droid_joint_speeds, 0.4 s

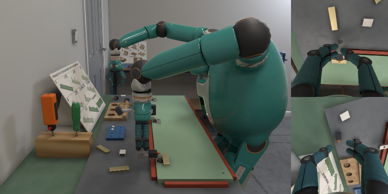R joints 101 64 -105 68 -68 71 29, 570 -361 116, 0 0 -100, -98 18 1, 34, tips 0 -26 145, 12 25 147, -12 25 147. L joints 81 91 -85 107 -85 70 -57, 416 406 96, 0 1 -100, 0 -100 -1, 5, tips 0 11 144, 12 -11 146, -12 -11 146. Torso joints 473. Base. Camera 421 1135 461, -2 -96 -27, -100 2 1

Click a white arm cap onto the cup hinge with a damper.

[0.00, 0.00, 0.00, -0.01, 0.00, 0.00, 0.00, 0.73, 0.000, 0.000, 0.000, 0.000, 0.000, 0.000, 0.000, 0.000, 0.000, -0.06, -0.04, -0.02, -0.02, -0.04, -0.06, 0.01, 1.00, 0.000, 0.000, 0.000, 0.000, 0.000, 0.000, 0.000, 0.000, 0.000, 0.000, 0.000, 0.000, 0.000]
